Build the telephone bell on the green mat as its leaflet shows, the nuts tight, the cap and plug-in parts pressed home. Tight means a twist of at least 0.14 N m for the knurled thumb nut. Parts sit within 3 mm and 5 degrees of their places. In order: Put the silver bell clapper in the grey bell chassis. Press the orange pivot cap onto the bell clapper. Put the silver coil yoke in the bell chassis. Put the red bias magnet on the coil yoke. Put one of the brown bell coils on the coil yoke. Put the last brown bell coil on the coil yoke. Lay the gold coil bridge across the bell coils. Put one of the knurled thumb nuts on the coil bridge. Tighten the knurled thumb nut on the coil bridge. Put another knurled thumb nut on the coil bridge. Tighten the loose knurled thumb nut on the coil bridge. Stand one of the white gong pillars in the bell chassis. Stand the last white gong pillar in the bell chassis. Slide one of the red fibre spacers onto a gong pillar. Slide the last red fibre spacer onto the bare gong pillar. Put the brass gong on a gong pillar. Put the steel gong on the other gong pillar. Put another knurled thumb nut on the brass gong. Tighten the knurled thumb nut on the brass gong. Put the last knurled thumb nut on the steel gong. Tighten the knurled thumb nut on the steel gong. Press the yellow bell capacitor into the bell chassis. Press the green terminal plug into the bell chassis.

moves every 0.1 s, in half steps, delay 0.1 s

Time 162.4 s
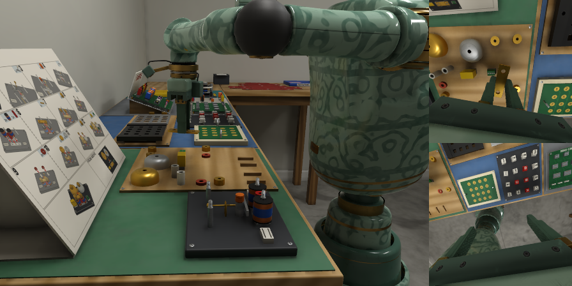C516 R518496533501600500494500600110e539470595 L478551449499600500523501597021e516493387

L537496422500536498500
L537500422500536498500
L537500422500536500500
L537500422500536500500
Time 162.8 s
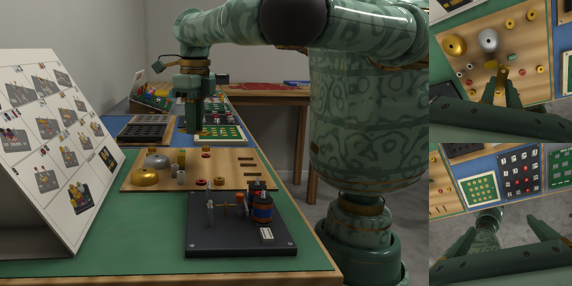C516 R518496533501600500494500600110e539470595 L487549431500600500551500586021e527490367

L537500422498536498500
L535500422498536498500
L537500422500536500500
L538498424500536500500
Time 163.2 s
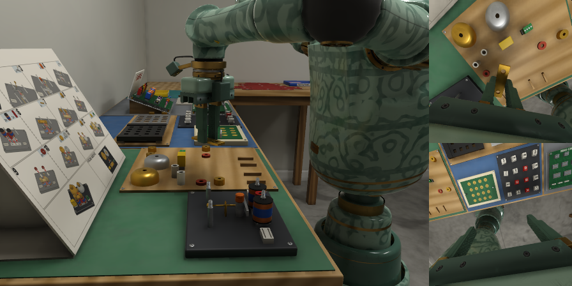C516 R518496533501600500494500600110e539470595 L495549414500600500572500569021e540489354

L538500424500536498500
L535498422498536498500
L535498422498536500500
L536498424500536500500
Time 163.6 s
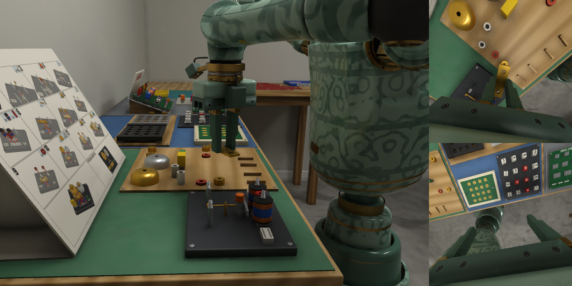C516 R518496533501600500494500600110e539470595 L502549399500600500586500550021e551489347

L538500424500536500500
L536500424498536498500
L534500426498534498500
L531500433500532500500
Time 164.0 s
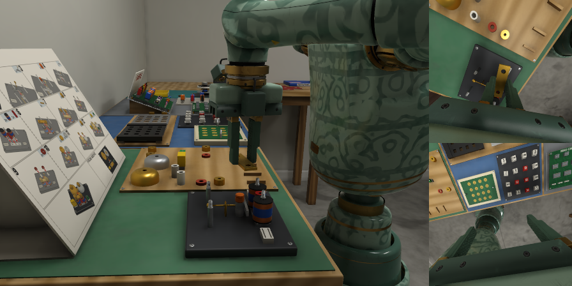C516 R518496533501600500494500600110e539470595 L510549380500600500598500522021e571492339

L523506450500524500500
L514510470498514500500
L508510485
L503504495500502500500
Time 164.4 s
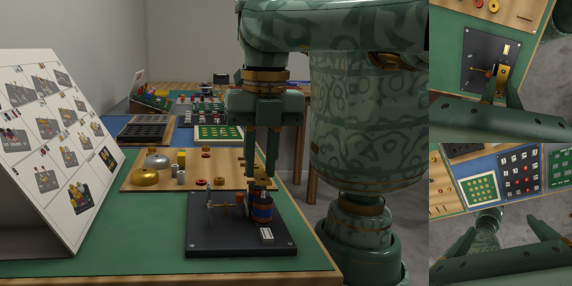C516 R518496533501600500494500600110e539470595 L515551371500600500600500507021e579494337

L502500498
hold
hold
hold
